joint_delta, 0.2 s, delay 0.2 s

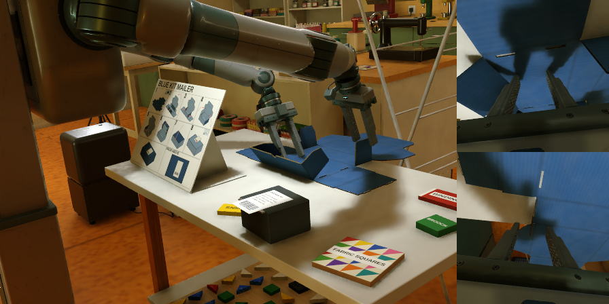R joints 72 7 -81 46 60 -68 43, 840 -67 76, 31 0 -95, 0 100 0, 56. L joints 73 27 -103 62 117 -49 -69, 711 111 19, 0 -50 -86, 100 0 0, 56. Torso joints 775. Base. Camera -245 -1100 516, 49 82 -29, 84 -54 -10

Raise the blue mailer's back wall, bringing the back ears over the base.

R495493500483497510493500 L493495498493498504497501 B500500500
